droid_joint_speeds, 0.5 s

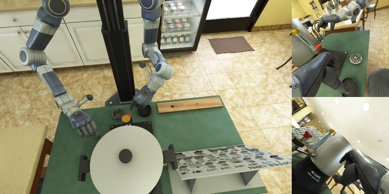R joints 63 43 -108 80 27 19 5, 569 -81 186, 68 41 -61, 40 49 77, 27, tips 15 18 124, 15 76 125, 6 43 74, -10 40 66, -22 39 60. L joints 55 -1 -49 105 -143 91 137, 368 104 128, -20 -19 -96, -68 74 0, 66, tips 15 9 124, 15 -101 125, 6 -43 74, -10 -40 66, -21 -39 59. Torso joints 649. Base. Camera 830 113 807, -59 4 -81, 10 100 -2

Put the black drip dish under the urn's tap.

[0.00, 0.00, 0.00, 0.00, 0.00, 0.00, 0.00, 0.72, 0.000, 0.000, 0.000, 0.000, 0.000, 0.000, 0.000, 0.000, 0.000, 0.000, 0.000, 0.000, 0.000, 0.000, 0.000, 0.26, -0.11, 0.34, -0.50, 0.29, -0.04, -0.11, 0.31, 0.000, 0.000, 0.000, 0.000, 0.000, 0.000, 0.000, 0.000, 0.000, 0.000, 0.000, 0.000, 0.000, 0.000, 0.000, 0.000, 0.000, 0.000, 0.000]
